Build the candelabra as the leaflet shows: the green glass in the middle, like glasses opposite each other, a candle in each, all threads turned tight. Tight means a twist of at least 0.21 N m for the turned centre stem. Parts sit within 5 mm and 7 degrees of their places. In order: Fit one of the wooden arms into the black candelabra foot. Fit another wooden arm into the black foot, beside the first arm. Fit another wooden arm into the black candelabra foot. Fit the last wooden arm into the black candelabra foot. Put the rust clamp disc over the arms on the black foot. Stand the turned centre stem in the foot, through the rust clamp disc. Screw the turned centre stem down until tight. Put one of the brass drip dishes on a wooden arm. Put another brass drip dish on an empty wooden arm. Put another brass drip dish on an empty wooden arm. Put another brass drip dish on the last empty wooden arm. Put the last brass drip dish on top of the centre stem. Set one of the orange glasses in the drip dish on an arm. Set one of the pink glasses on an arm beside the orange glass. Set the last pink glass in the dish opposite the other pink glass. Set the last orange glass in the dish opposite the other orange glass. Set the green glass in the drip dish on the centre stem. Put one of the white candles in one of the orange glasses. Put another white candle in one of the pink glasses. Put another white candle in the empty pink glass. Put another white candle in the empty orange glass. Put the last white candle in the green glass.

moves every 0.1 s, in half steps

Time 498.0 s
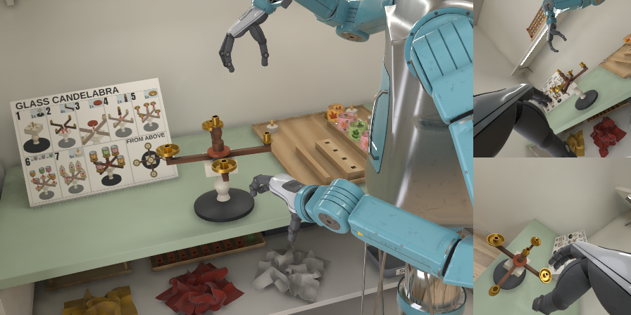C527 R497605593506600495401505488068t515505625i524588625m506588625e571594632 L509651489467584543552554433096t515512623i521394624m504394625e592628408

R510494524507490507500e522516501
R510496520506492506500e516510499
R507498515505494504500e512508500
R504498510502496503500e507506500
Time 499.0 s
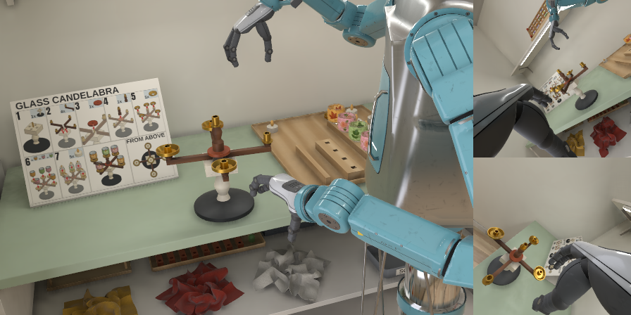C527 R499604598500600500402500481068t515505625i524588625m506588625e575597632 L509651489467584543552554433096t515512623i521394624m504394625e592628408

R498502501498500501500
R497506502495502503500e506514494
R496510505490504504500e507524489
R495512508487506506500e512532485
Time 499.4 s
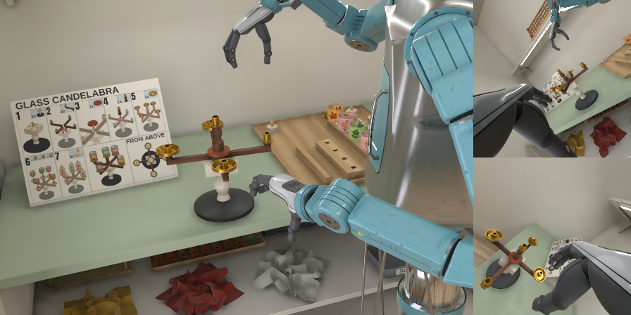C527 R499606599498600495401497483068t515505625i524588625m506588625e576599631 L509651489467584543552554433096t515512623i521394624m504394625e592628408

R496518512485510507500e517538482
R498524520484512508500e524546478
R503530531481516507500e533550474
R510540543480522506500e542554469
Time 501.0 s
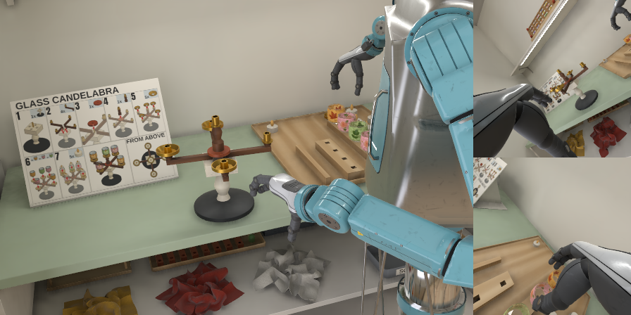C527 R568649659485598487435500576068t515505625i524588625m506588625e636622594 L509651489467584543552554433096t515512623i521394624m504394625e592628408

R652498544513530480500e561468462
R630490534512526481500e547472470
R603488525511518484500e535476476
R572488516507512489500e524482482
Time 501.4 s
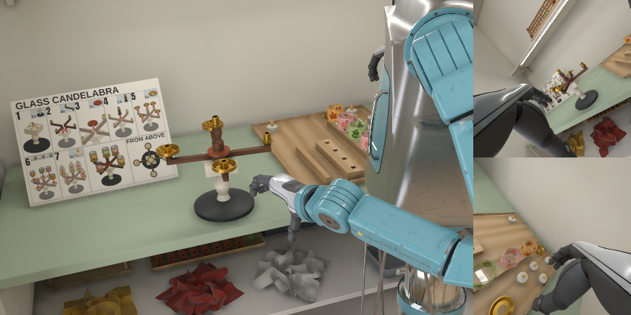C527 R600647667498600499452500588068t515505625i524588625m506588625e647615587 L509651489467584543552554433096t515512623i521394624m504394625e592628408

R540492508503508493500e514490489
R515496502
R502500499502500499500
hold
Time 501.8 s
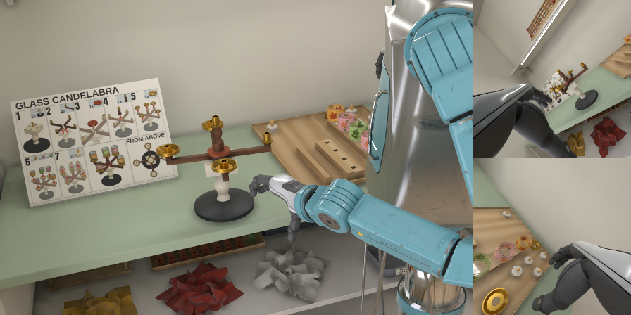C527 R604647668500600500454500589068t515505625i524588625m506588625e648614585 L509651489467584543552554433096t515512623i521394624m504394625e592628408

hold
R495504492500492500500
R493512481500484500500t501504500i499498500m500498500
R492538472500474500500t501501500i499500500m500499500
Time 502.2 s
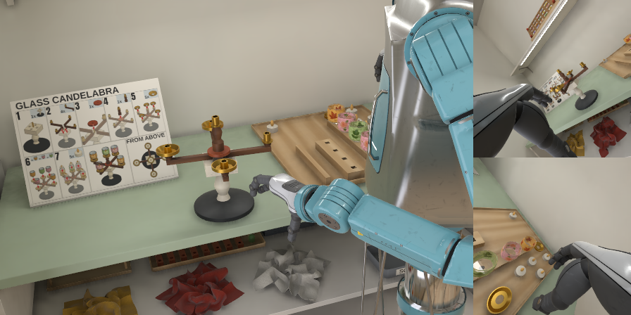C527 R602649665500600500447500585066t515506625i524587625m506588625e649614584 L509651489467584543552554433096t515512623i521394624m504394625e592628408

R490564469500466500500
R490578469500462500500t500499500
R490582469500462500500
R490582473500462500500
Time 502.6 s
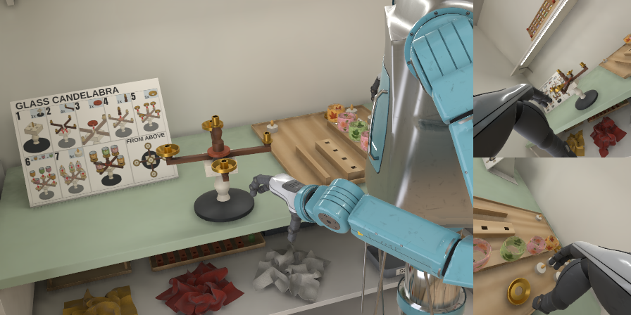C527 R600666658500600500425500567066t515506625i523588625m506587625e649615579 L509651489467584543552554433096t515512623i521394624m504394625e592628408

R493578478498464501500
R496564486499476498500
R499546494500488500500
R498524497500494500500
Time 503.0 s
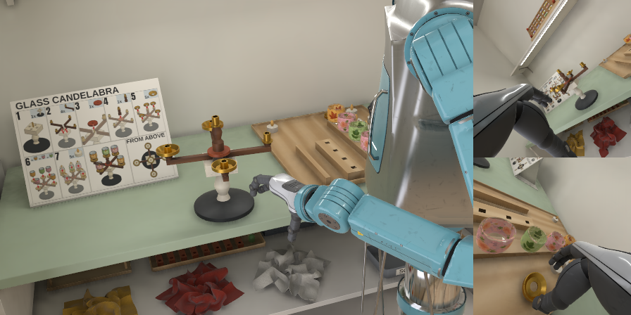C527 R599678656500600500416500555066t515506625i523588625m506587625e647617580 L509651489467584543552554433096t515512623i521394624m504394625e592628408

hold
hold
hold
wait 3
R501512502
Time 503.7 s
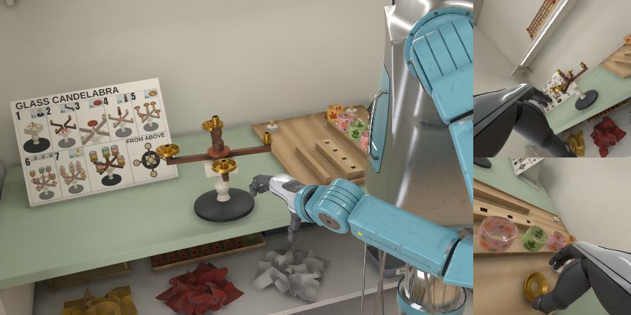C527 R599678656500600500416500554066t515506625i523588625m506587625e647617580 L509651489467584543552554433096t515512623i521394624m504394625e592628408

R501526502
R503538501
R503542501
R501536502
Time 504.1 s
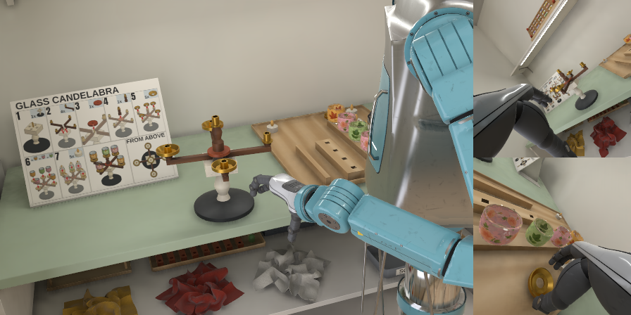C527 R600686656500600500416500554066t515506625i523588625m506587625e645619581 L509651489467584543552554433096t515512623i521394624m504394625e592628408

R500526500t500502500i501497500m500497500
R500514500t500504500i501495500m500495500
R500506500500502500500i500495500m500495500
R500502500t500504500i500495500m500495500
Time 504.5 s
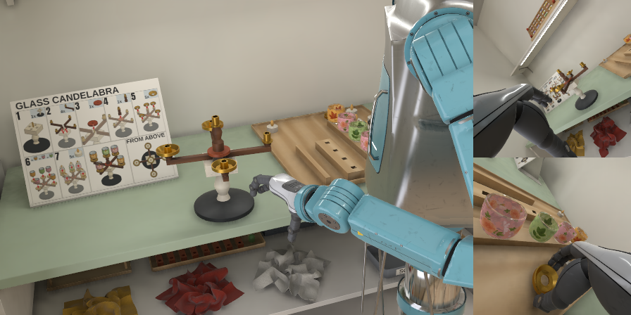C527 R600689656500600500416500554059t515509625i524584625m506583625e643621581 L509651489467584543552554433096t515512623i521394624m504394625e592628408

Rt500504500i500495500m500495500
Rt500504500i500495500m500495500
Rt499500500i500499500m500499500
Rt500504500i500499500m500499500
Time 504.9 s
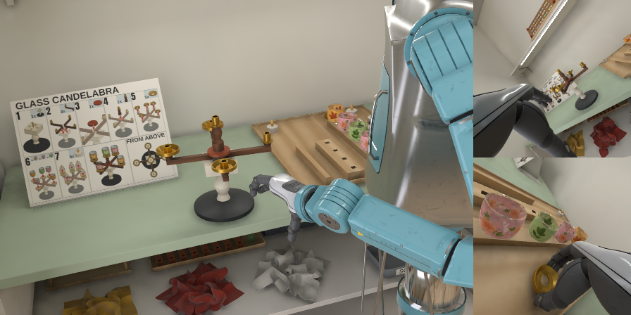C527 R600690656500600500416500554055t515510625i524580625m506580626e643621581 L509651489467584543552554433096t515512623i521394624m504394625e592628408

Rt500507499i499498499m500498499
Ri499498500
Rt500507500i500496500m500496499
hold
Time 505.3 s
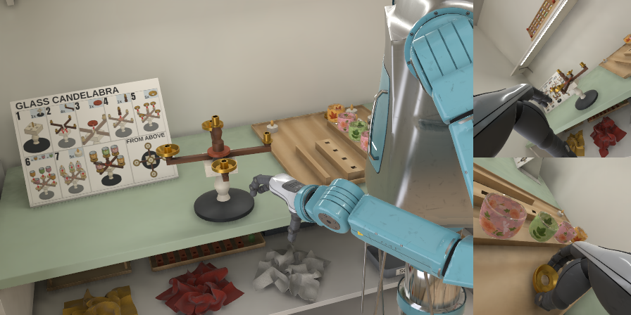C527 R600690656500600500416500554053t515511624i524580625m506580625e643621581 L509651489467584543552554433096t515512623i521394624m504394625e592628408

hold
R500482500
R498460501
R493434500e517484497
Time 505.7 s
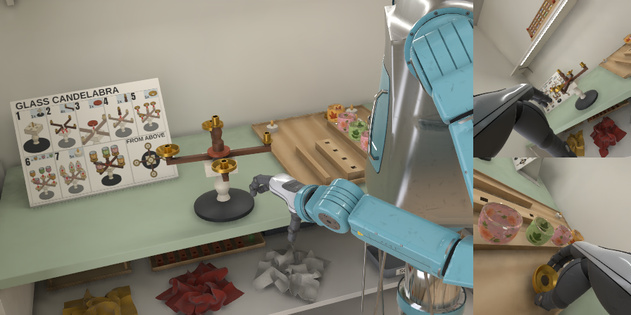C527 R599684656500600500416500554053t515511625i524580625m506579625e645619581 L509651489467584543552554433096t515512623i521394624m504394625e592628408

R483412499
R467404497
R450406496
R436414493
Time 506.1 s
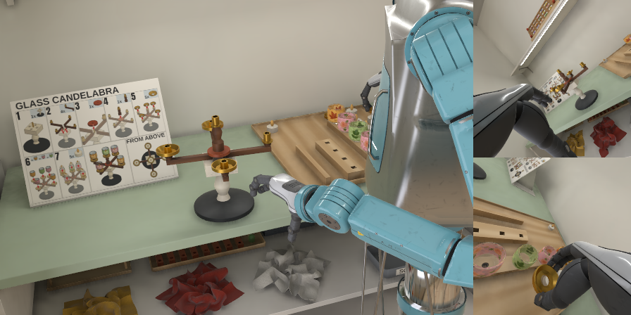C527 R591663655500600500416500554053t515511625i524580625m506579625e648615582 L509651489467584543552554433096t515512623i521394624m504394625e592628408

R426422487
R417430481
R411440475501498502500t501507500
R410448469501492502500
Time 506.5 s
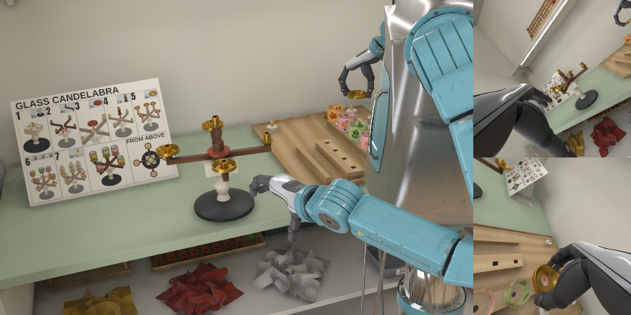C527 R575650652500600500416500554053t515511625i524580625m506579625e646614590 L509651489467584543552554433096t515512623i521394624m504394625e592628408

R407454464500486500500
R408462459498476501500
R410466455498466501500
R413470448500462500500
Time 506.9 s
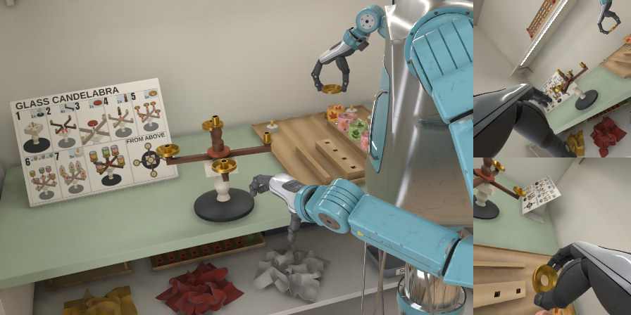C527 R553641642500600500406500535053t516511625i524580625m506579625e638614602 L509651489467584543552554433096t515512623i521394624m504394625e592628408

R414474443500462500500
R416478437498462501500
R418482433498462501500
R422484428498462501500
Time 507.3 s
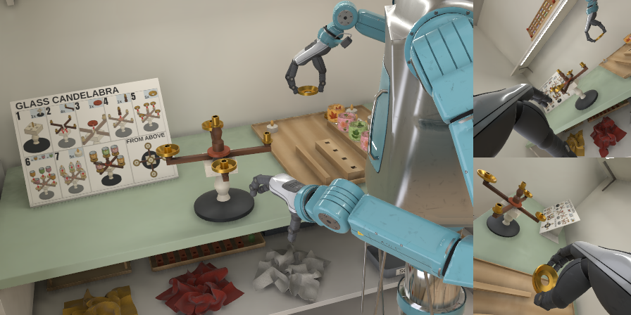C527 R535636627501600500400501507053t516511625i524580625m506579625e627611615 L509651489467584543552554433096t515512623i521394624m504394625e592628408

R428486423499462503500e436488545
R432490418499462503500e433488540
R434492414498462501500
R439494411498462501500
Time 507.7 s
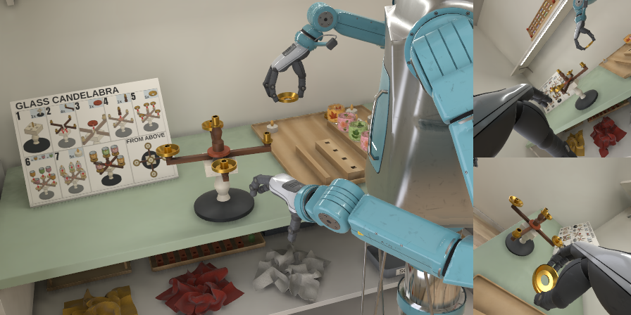C527 R522634612500600500402500482053t516511625i524580625m506579625e613607625 L509651489467584543552554433096t515512623i521394624m504394625e592628408

R445498409498462501500
R450502406498462501500e419502510
R456504403499462503500e418522493
R462508401499462503500e419532480
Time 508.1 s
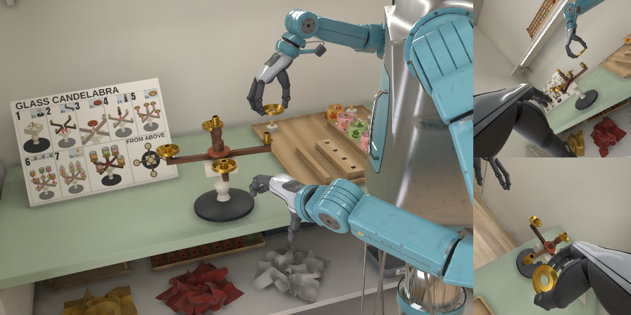C527 R510635589500600501412501452053t516511625i524580625m506579625e595607628 L509651489467584543552554433096t515512623i521394624m504394625e592628408

R468514404498464501500e427536470
R479518428498476501500
R488520455498488501500
R498512478
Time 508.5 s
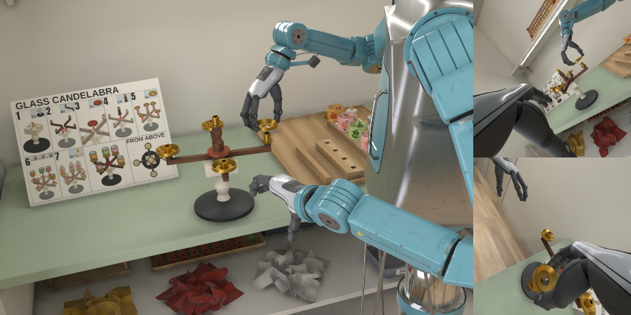C527 R506639576500600500420500439053t516511625i524580625m506579625e584613623 L509651489467584543552554433096t515512623i521394624m504394625e592628408

hold
R500500500
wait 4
R500502500
R501506502499500498500
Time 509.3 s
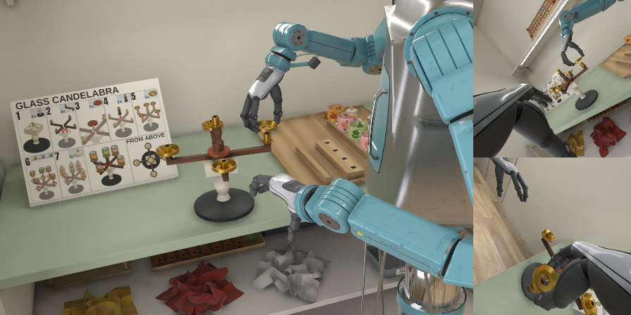C527 R506639575500600500421500439053t516511625i524580625m506579625e584614623 L509651489467584543552554433096t515512623i521394624m504394625e592628408

R501510502498500497500
R499512503498500497500
R500512500
R500510500
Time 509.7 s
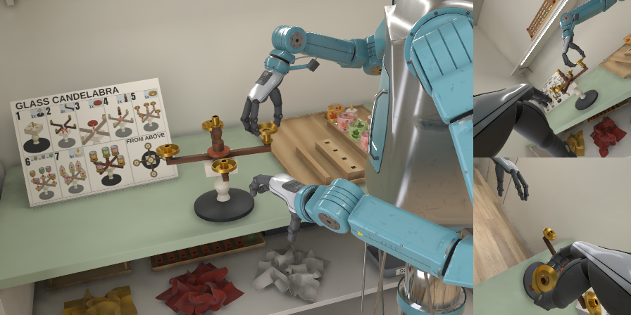C527 R506642576502600499421501439053t516511625i524580625m506579625e585614622 L509651489467584543552554433096t515512623i521394624m504394625e592628408

R500510500
R500510500
R500510500
R500510500
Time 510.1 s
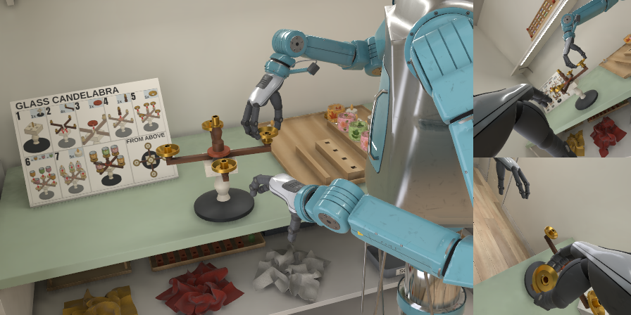C527 R506644576502600499421501439053t516511625i524580625m506579625e585615622 L509651489467584543552554433096t515512623i521394624m504394625e592628408

R500510500
R500510500
R500510500
R500510500
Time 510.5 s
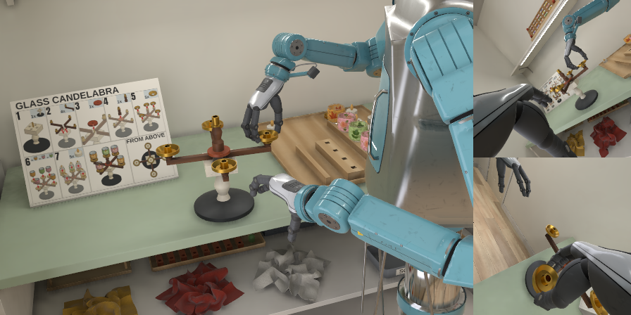C527 R506646576502600499421501439053t516511625i524580625m506579625e586615621 L509651489467584543552554433096t515512623i521394624m504394625e592628408

R500508500
R500506500
hold
hold
Rt501504500i499498500m500498500
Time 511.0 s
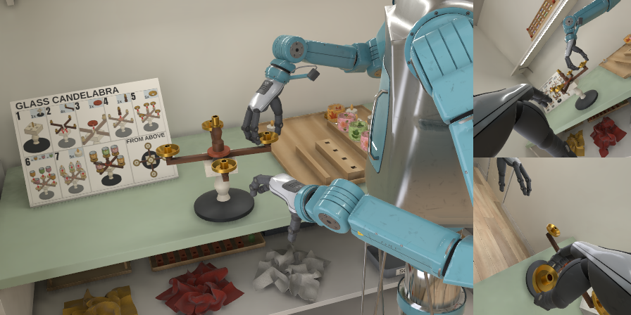C527 R506647575502600499421501439053t516511625i524580625m506579625e586616621 L509651489467584543552554433096t515512623i521394624m504394625e592628408

Rt500501500i500499500m500499500
Rt500499500i500501500m500501500
Rt500499500i500502500m500502500
Rt500498500i500503500m500503500
Rt500497500i500503500m500503500
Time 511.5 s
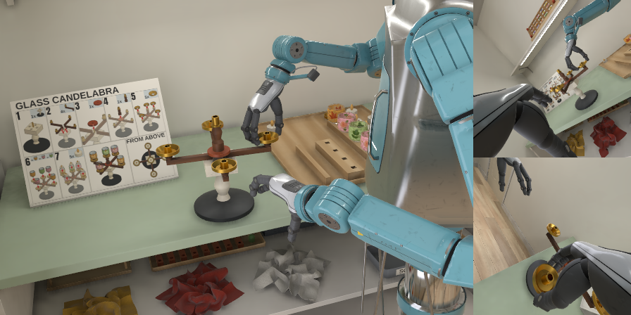C527 R506647576502600499421501439057t516509625i524582626m506581625e586616621 L509651489467584543552554433096t515512623i521394624m504394625e592628408

Rt500495500i500507500m500507500
Rt500497500
hold
Ri500501500
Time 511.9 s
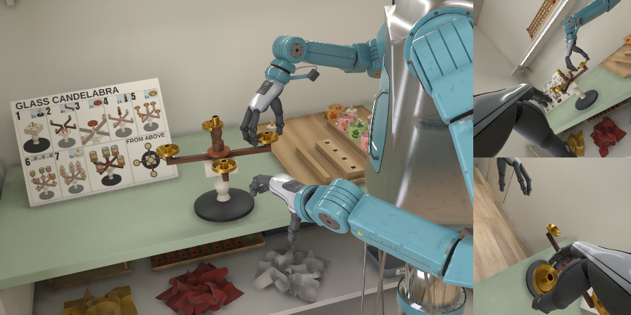C527 R506647576502600499421501439067t516505625i524588626m506588625e586616621 L509651489467584543552554433096t515512623i521394624m504394625e592628408

R500494500
R500478500
R500462500
R500448500
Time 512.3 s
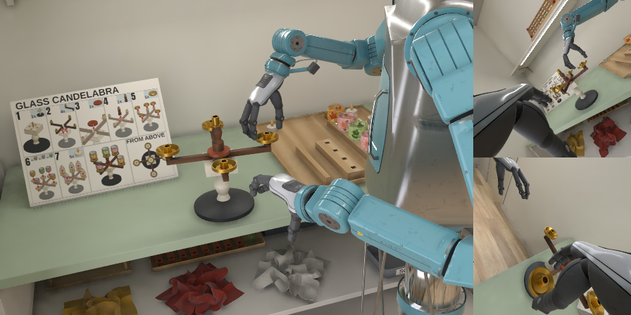C527 R506643576502600499421501439068t516505625i524589626m506588625e585614622 L509651489467584543552554433096t515512623i521394624m504394625e592628408

R502446511
R503460536
R506478562
R509492582e535472525
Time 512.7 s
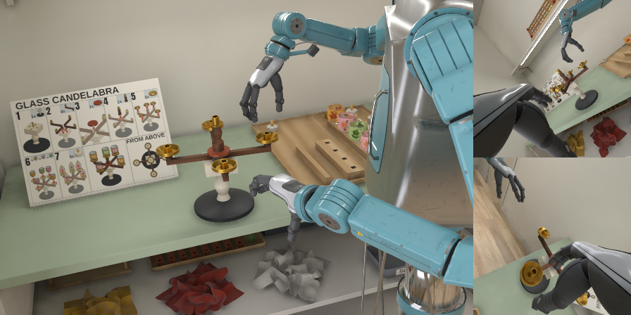C527 R507634585502600499421501439068t516505625i524589626m506588625e586609627 L509651489467584543552554433096t515512623i521394624m504394625e592628408

R509498589
R509500589
R507500578502500499500
R506502558
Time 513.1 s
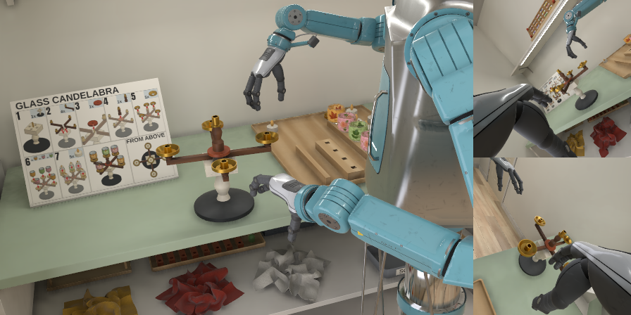C527 R509634603502600499421501439068t516505625i524589626m506588625e593603631 L509651489467584543552554433096t515512623i521394624m504394625e592628408

R502502534
R501500516
hold
hold
hold
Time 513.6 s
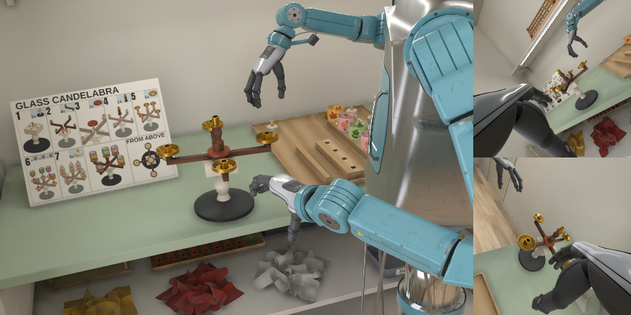C527 R509634606502600499421501439068t516505625i524589626m506588625e594602632 L509651489467584543552554433096t515512623i521394624m504394625e592628408

B497498491
B490493475
R503500501 B484489461
B482488455
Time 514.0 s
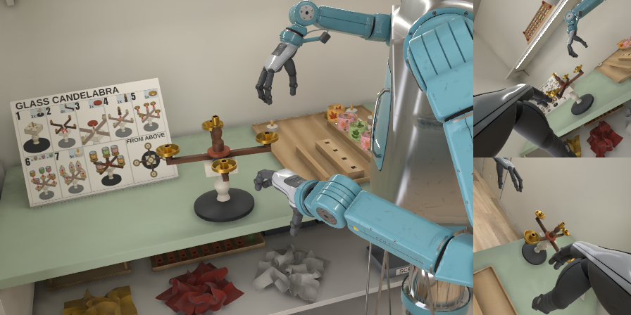C527 R520634613502600499417501445068t516505625i524589626m506588625e607602634 L512651497470584545547554430096t515512623i521394624m504394625e590628410

B484490460
B490494476
hold
hold
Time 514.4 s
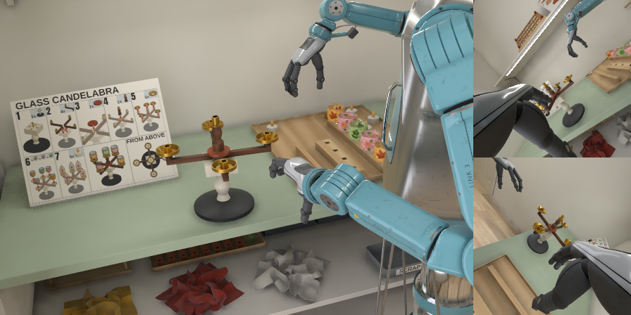C527 R536634621502600499412501452068t516505625i524589626m506588625e623602634 L518651506474584547541554426096t515512623i521394624m504394625e588628413

hold
hold
hold
hold
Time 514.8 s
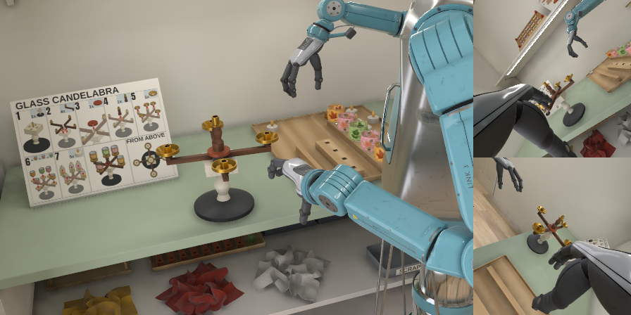C527 R534634621502600499413501452068t516505625i524589626m506588625e622602634 L517651506474584547541554427096t515512623i521394624m504394625e587628413

hold
hold
R500508500e501502502 L500508500e489502490
R500522500e501512506 L500522500e480510479
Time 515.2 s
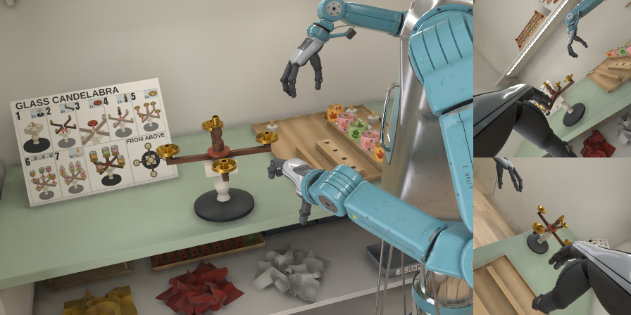C527 R534634621502600499412501452068t516505625i524589626m506588625e622602634 L517651506474584547541554427096t515512623i521394624m504394625e587628412

R500538500e503524508 L500538500e477522479
R500550500e503530508 L500548500e478528481
R500554500e503534505 L500552500e479530482
R500550500e500536504 L500550500e483532487
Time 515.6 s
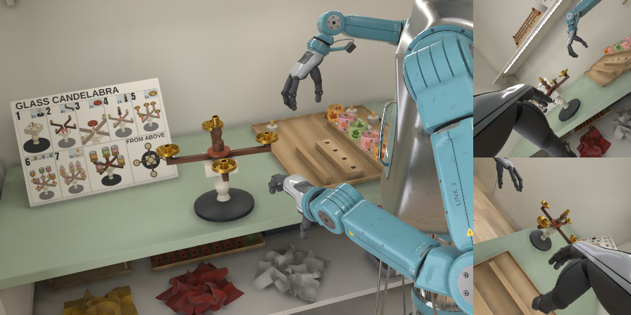C527 R534645621502600499412501452068t516505625i524589626m506588625e623608636 L517662506474584547541554427096t515512623i521394624m504394625e582634408

R500542500e499534506 L500544500e487534491
R500542500e499532506 L500542500e489534493
R500540500e499532506 L500540500e489534493
R500542500e499534506 L500542500e489534493
